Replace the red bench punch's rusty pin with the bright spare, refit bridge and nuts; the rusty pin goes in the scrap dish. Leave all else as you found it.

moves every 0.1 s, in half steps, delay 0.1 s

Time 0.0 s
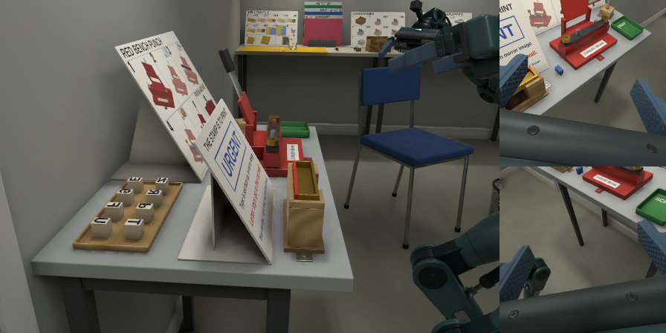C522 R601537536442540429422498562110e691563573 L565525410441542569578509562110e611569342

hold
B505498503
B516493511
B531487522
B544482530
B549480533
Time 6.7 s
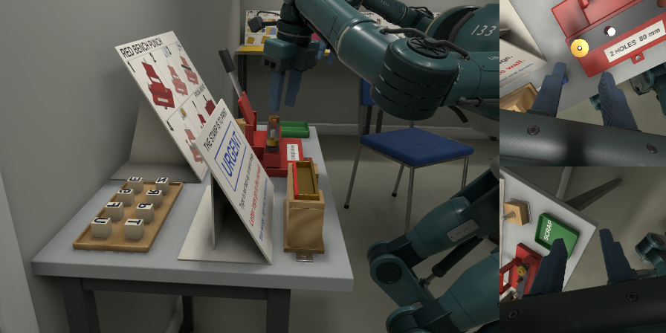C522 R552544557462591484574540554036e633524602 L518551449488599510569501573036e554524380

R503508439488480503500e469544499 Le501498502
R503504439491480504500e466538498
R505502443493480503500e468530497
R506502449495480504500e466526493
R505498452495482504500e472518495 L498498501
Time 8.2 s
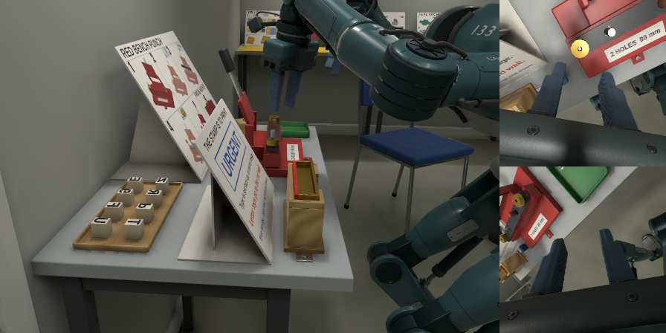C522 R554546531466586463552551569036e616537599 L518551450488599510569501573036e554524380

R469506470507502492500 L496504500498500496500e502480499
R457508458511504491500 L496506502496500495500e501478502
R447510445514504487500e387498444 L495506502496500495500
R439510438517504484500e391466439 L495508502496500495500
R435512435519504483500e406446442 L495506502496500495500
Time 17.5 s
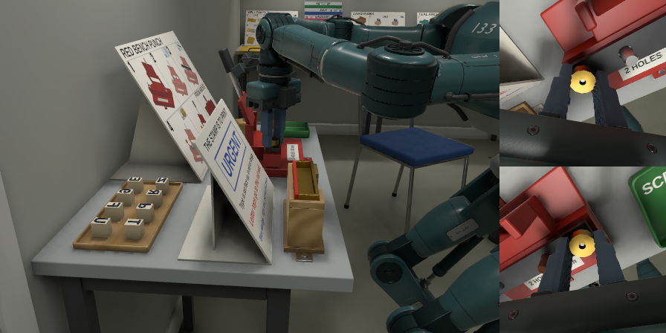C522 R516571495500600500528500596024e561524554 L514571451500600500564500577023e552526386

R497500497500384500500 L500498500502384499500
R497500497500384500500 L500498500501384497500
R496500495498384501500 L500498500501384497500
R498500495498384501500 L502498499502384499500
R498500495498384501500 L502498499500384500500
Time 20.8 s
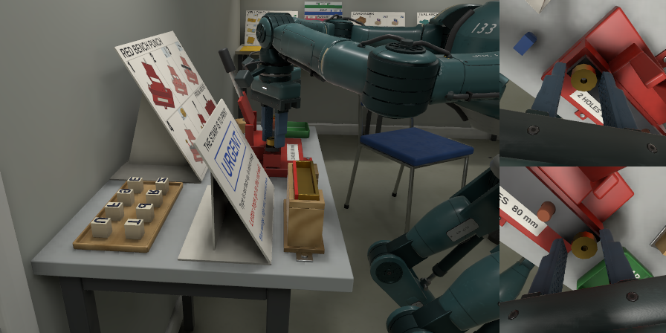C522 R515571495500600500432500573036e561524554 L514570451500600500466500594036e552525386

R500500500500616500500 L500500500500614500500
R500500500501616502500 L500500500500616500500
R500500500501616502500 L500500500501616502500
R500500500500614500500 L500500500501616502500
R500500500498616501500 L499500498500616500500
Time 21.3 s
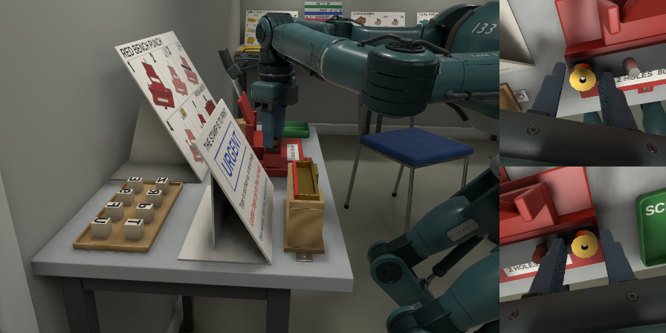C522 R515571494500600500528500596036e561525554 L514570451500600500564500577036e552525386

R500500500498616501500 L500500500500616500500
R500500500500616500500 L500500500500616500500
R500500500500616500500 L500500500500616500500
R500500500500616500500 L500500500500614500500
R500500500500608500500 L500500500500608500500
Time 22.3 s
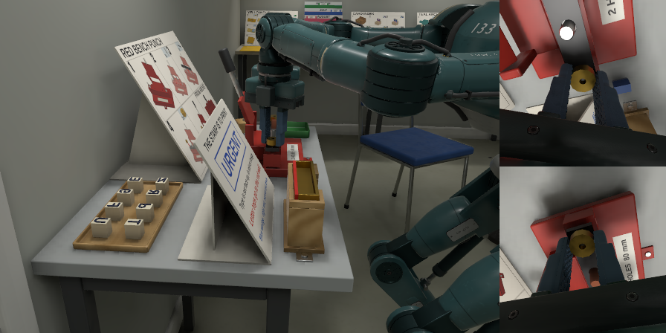C522 R515571495499600500600501504024e561526554 L514570451500600500593500463023e552525386

R500500500500384500491 L502500499500382500492
R500500500500384500500 L502500499502384499500
R499500498500384500500 L502500499502382499500
R499500498500384500500 L502500499501382497500
R499500498500384500500 L502500499499384498500
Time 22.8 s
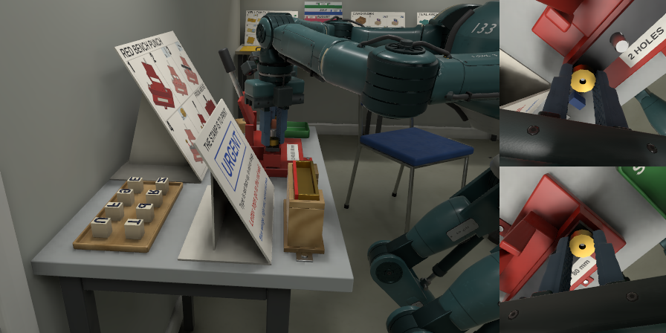C522 R515571495500600500556500583023e561525554 L514570451499600500584500554023e552526386

R499500498500384500500 L502500499501384497500e501496497
R498500496500384500500 L502500499501384497500
R498500496500384500500 L502500499501384497500
R498500496500384500500 L502500499501384497500
R498500495500382500500 L502500499501382497500
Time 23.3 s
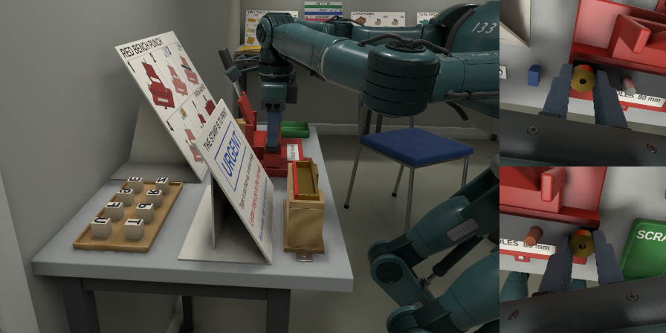C522 R515571495500600500448500585023e561525554 L514570451500600500487500599023e552525386

R499500494500382500500 L502500499501382497500
R499500494498384501500 L502500499501384497500
R499500494498384501500 L502500499500384500500
R501500493498386501500 L502500499500386500500
R501500493498390501500 L502500499499392498500
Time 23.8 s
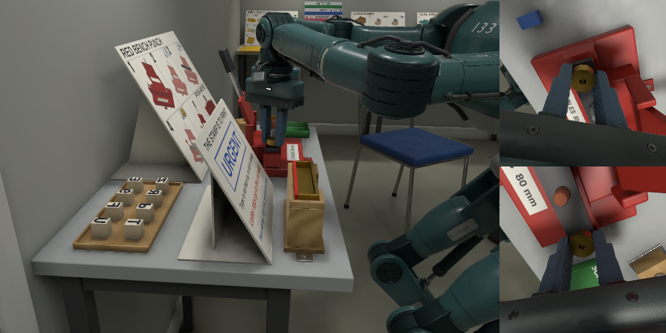C522 R515571495500600501400500498023e561524554 L514570451500600500407500538023e552526386

R501500493499410498513 L502500499500412500513
R501500493499480498500 L502500499500480500500
R501500497500552500500 L502500499502552499500
R500500500498596501500 L500500500500596500500
R500500500498610501500 L500500500500610500500
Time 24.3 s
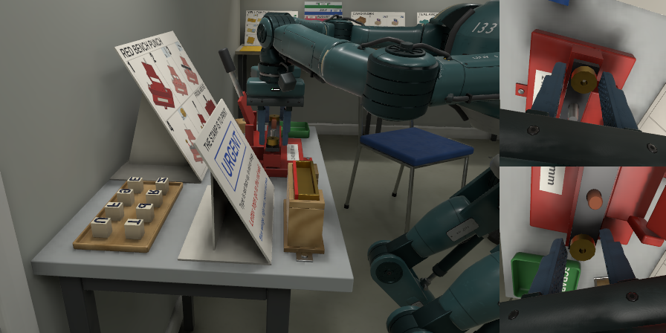C522 R515571494500600500403500478036e561525553 L515570451500600501402500519036e552526386

R500500500500616500500 L500498500500616500500
R500498500500616500500 L500498500500616500500
R500498500500616500500 L500500500500616500500
R500500500500616500500 L500502500500616500500
R500502500500614500500e498496501 L500500500501614502500
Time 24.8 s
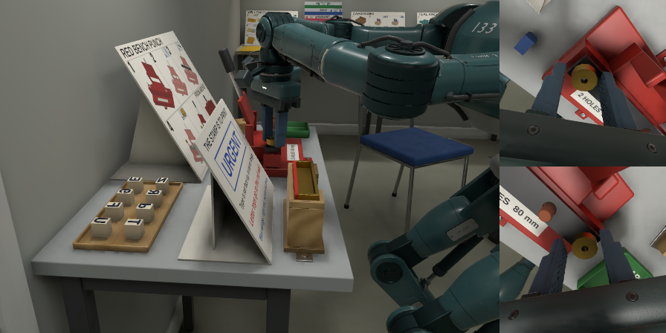C522 R515570494500600500424500565036e561525554 L515570451500600500457500590036e552526386

R500500500500616500500 L500500500501616502500
R500498500500616500500 L499500498501616502500
R500500500500616500500 L500500500500616500500
R500502500500616500500 L500500500500616500500
R500500500500616500500 L500500500500616500500
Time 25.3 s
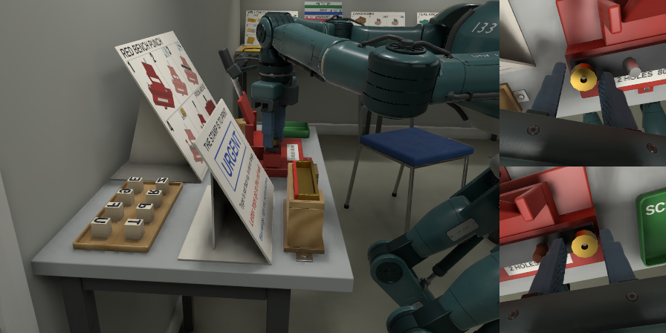C522 R515571494500600500528500596036e561525554 L514570451500600500564500577036e552525386

R500500500500616500500 L500500500501616502500
R500500500500616500500 L500500500501616502500
R500500500500616500500 L500500500500616500500
R500500500500614500500 L500500500500614500500
R500500500500608500500 L500500500500608500500
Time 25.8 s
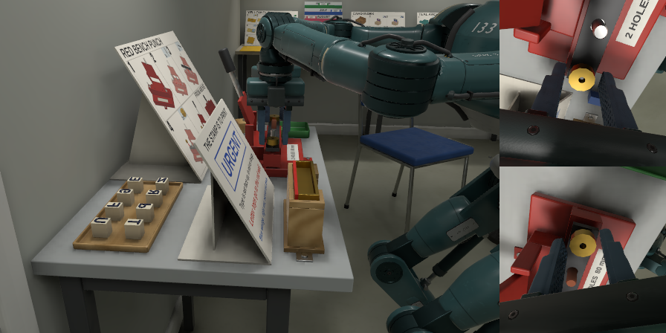C522 R515570494500600500594501534036e561525554 L514570451500600500600500494036e552525386

R500500500500594500500 L500500500500594500500
R500500500500560500500 L500500500500560500500
hold
hold
L500500500500500500500
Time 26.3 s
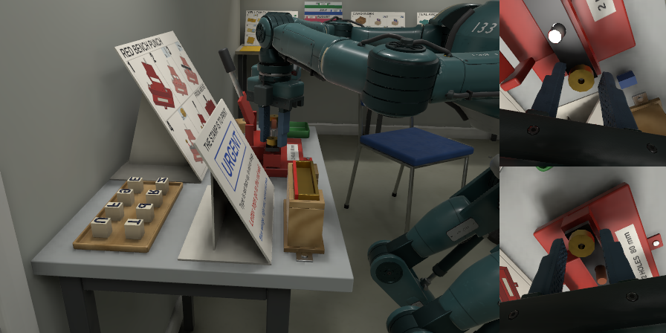C522 R515570494500600500595500470036e561525554 L514570451500600500575500434036e552525386

R500500500500500500500
hold
hold
hold
R500502500 L500502500
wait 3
R498500501500462500481 L500500500500462500481
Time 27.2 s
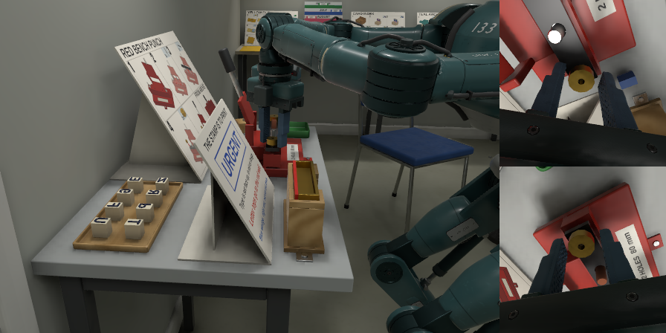C522 R515571494499600500595500469036e561526554 L514570451500600500575500434036e552525386

R498500501500422500500 L500500500500422500500
R500500500500398500500 L500500500500396500500
R500500500500390500500 L502500499499390498500
R500500500500384500500 L502500499499384498500
R498500501500384500500 L502500499499384498500
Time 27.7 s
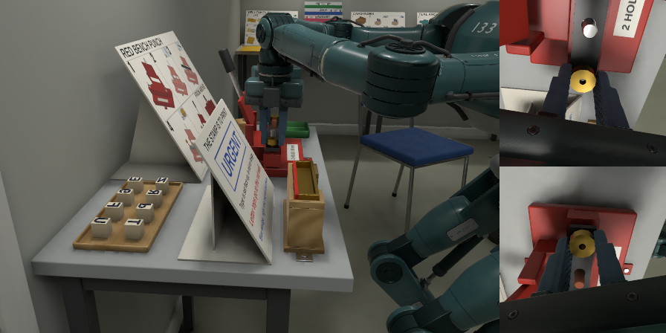C522 R515571495500600500590500544025e561525554 L514570451500600500600500505024e552526386

R497500499500384500490 L502500499499384498500
R497500499500384500500 L502500499499384498490e501494497
R497500499501384502500 L502500499499384498500
R497500497501384502500 L502500499501384497500
R497500497501384502500 L502500499501384497500
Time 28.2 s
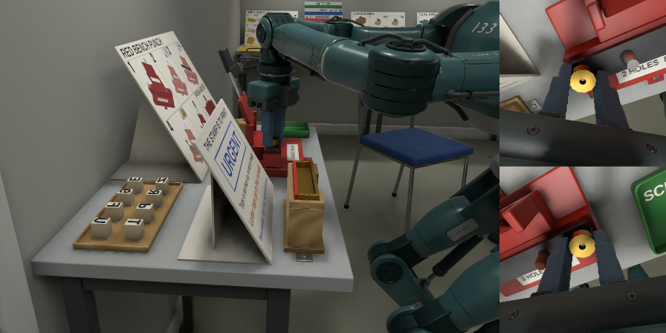C522 R516571495500600500507500600025e561525554 L514570451499600500546500589024e552525386

R497500497501384502500 L502500499501384497500
R496500495500382500500 L502500499500384500500
R496500495500384500500 L502500499500386500500
R498500495498386501500 L502500499501386497500
R498500495498384501500 L502500499501384497500
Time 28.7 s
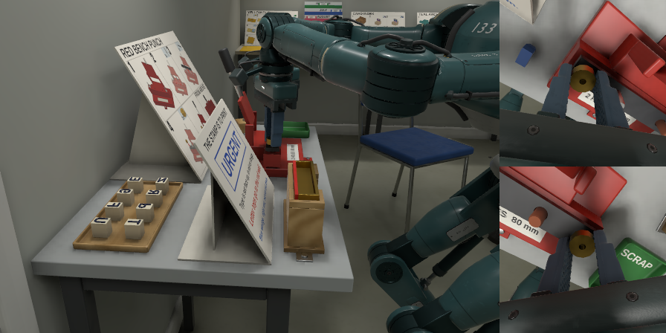C522 R515571495501600501424500565025e561525554 L514570451499600500456500590024e552525386

R498500495498382501500 L502500499502384499500
R499500492498386501500 L502500499500386500500
R499500494497392499500 L502500499499392498500
R501500493497410499511 L502500499499410498512
R501500493498480501500 L502500499500480500500
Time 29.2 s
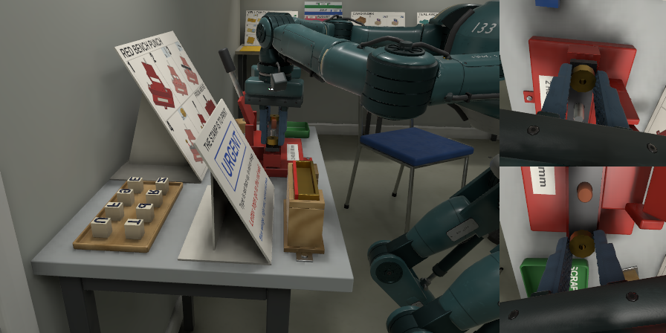C522 R515571495500600500408500461025e561524554 L514570451500600500400500501024e552526386

R500500496500552500500 L502500499500552500500
R500500500499596498500 L500500500500598500500
R500500500499610498500 L498500501500612500500
R500500500500616500500 L500500500500616500500
R500498500501616502500 L500500500500614500500
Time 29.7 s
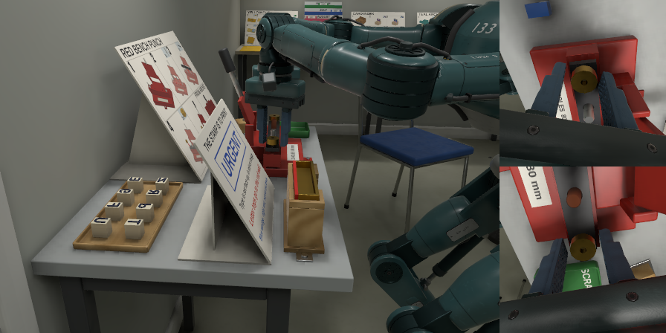C522 R515571495500600500400500508036e561525553 L514570451500600500412500548036e552526386

R500500500501614502500e499494503 L500500500500614500500
R500500500498616501500 L500500500500616500500
R500500500498616501500 L500500500501616502500
R500500500500616500500 L500500500501616502500
R500500500500614500500 L499500498500616500500
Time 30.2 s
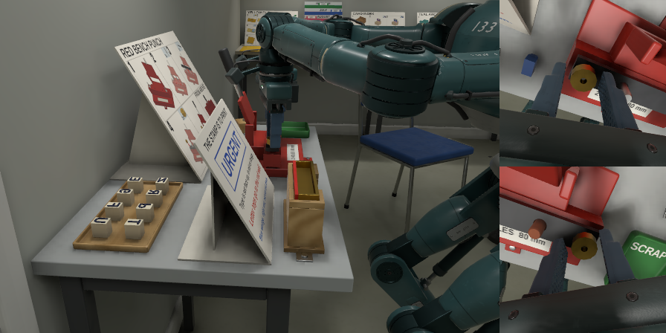C522 R515571495500600500457500590036e561524554 L514570451500600500497500600036e552525386

R500500500500616500500 L500500500500616500500
R500500500500616500500 L500500500500614500500
R500500500500616500500 L500500500500616500500
R500500500500616500500 L500500500500616500500
R500500500500614500500 L500500500501616502500
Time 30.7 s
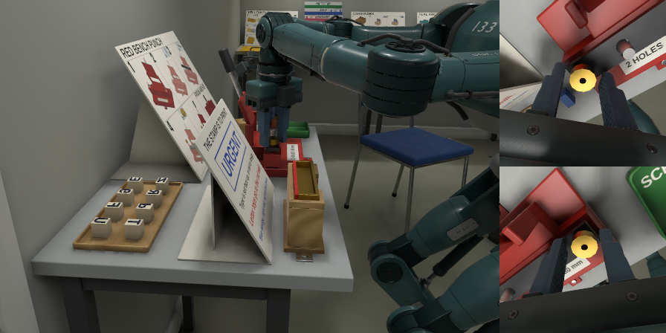C522 R515571495500600500565500576036e561525553 L514570451500600500590500544036e552525386

R500500500500616500500 L500500500501616502500
R500500500500616500500 L500500500500614500500
R500500500500608500500 L500500500500608500500
R500500500500588500481 L500500500500588500481
R500500500500518500500 L500500500500520500500
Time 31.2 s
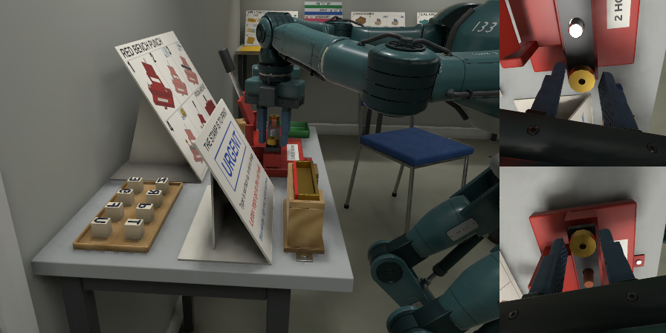C522 R515570495500600500600500495036e561525553 L514570451500600500589500455036e552525386

R500500500500446500500 L500500500500448500500
R500500500500404500500 L502500499499402498500
R500500500500390500500 L502500499499386498500
R500500500500386500500 L502500499499384498500
R498500501500384500500 L502500499500384500490
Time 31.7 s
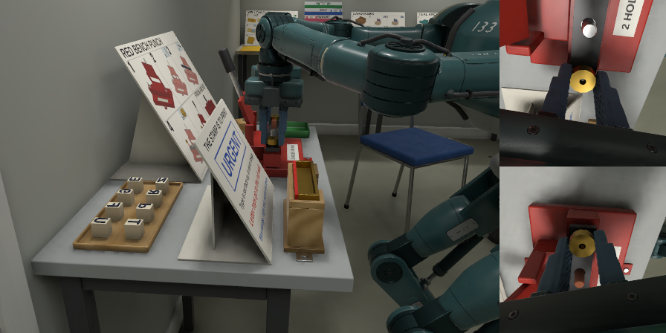C522 R515570495500600500590500544025e561525554 L514570451500600500600500504025e552525386

R497500499500384500500 L502500499500384500500
R497500499500384500500 L502500499501384497500
R497500499500384500500 L502500499501384497500
R497500497500384500500 L502500499499382498500
R497500497500386500500 L502500499499384498500
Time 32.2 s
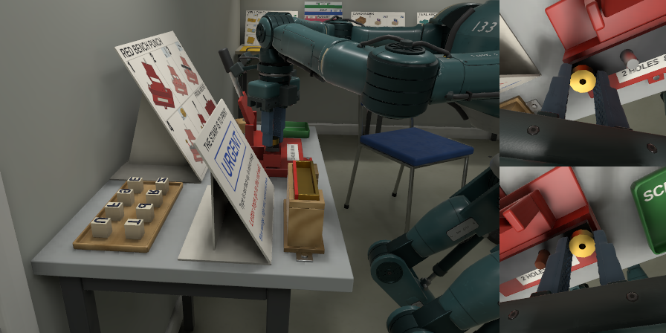C522 R516570495500600500507500600025e561525554 L514570451500600500547500588025e552526386

R497500497500384500500 L502500499502384499500e499494498
R496500495498384501500e498496501 L502500499502382499500
R496500495498382501500 L502500499501382497500
R498500495498382501500 L502500499501382497500
R498500495498384501500 L502500499501384497500
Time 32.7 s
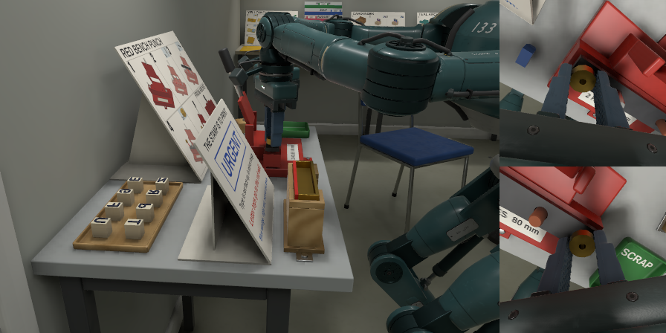C522 R515570495500600501424500565025e561524554 L514570451499600500456500590025e552525386

R499500492498386501500 L502500499502384499500
R499500492498384501500 L502500499500384500500
R499500494498392501500 L502500499499392498500
R501500493497404499500 L502500499501404497500
R501500493499440498500 L502500499502440499500
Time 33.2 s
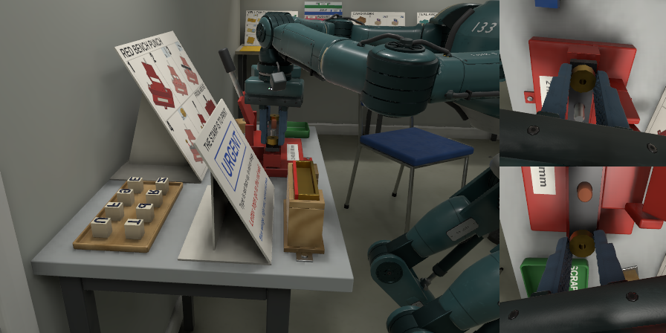C522 R515570495499600501405500469025e561524554 L514570451500600500401500510025e552525386

hold
L502500499499496498500
hold
hold
R500500500500500500500
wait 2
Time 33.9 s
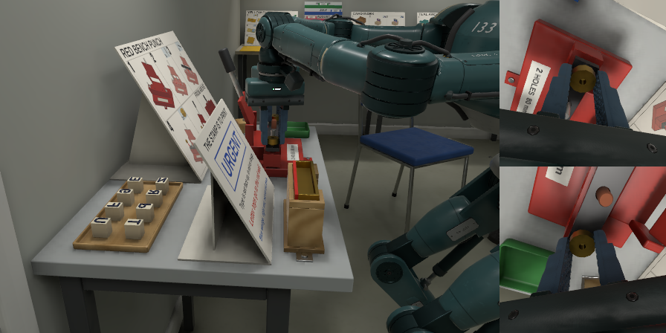C522 R515570495500600501416500445025e561524554 L514570451500600500401500483025e552525386

hold
R500500496498538501511 L502500499500538500511
R502500495498578501500 L502500499500578500500
R503500497500602500500 L502500499500602500500
R502500499500610500500 L499500498500610500500
R500500500500614500500 L500500500500614500500
